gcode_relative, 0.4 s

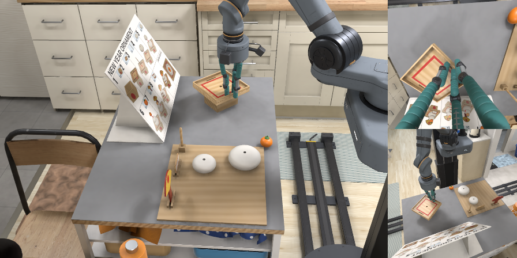R 472 -278 85, 0 0 -100, -64 77 -1, 20. Camera 437 951 892, 11 -78 -62, -99 -10 -5

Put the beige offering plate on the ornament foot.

G91 G1 X6.6 Y9.2 Z21.6 A0.0 B0.0 C-0.5 S21.2
